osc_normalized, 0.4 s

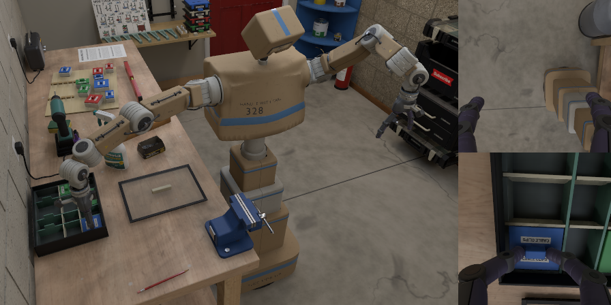R 277 -770 934, 0 1 -100, -100 -2 0, 26, tips 0 -21 145, 0 21 146. L 440 356 1148, 0 0 -100, 0 -100 0, 126, tips 0 75 146, 0 -74 147. Base. Camera 1259 -680 1965, -71 31 -63, 38 92 2

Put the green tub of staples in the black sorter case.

[-0.078, -0.004, 0.262, 0.001, 0.001, -0.014, 0.54, 0.000, -0.007, -0.002, 0.000, 0.008, 0.005, 0.001, -0.002, 0.000, 0.000, 0.000, 0.000, -1.00, 0.000, 0.000, 0.000, 0.000, 0.000, 0.000, 0.000, 0.000, 0.000]
